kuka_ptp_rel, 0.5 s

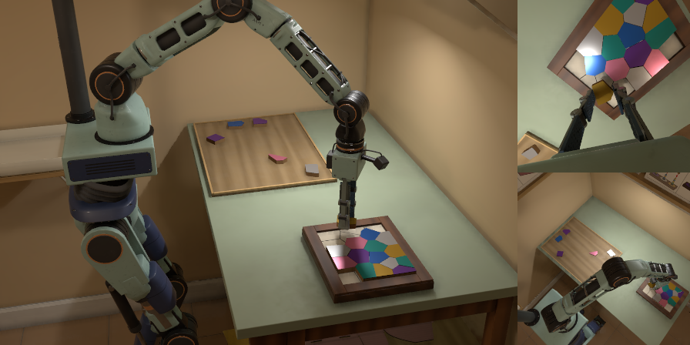R joints 19 53 -13 83 14 46 -5, 539 -271 81, -1 0 -100, -53 -85 0, 41. Torso joints 414. Base. Camera 89 -1541 907, 16 87 -47, 98 -20 -3

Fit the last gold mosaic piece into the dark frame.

PTP_REL {A1 0.94, A2 1.48, A3 0.09, A4 -2.12, A5 0.04, A6 0.62, A7 -0.53}
GRIP(36.4)
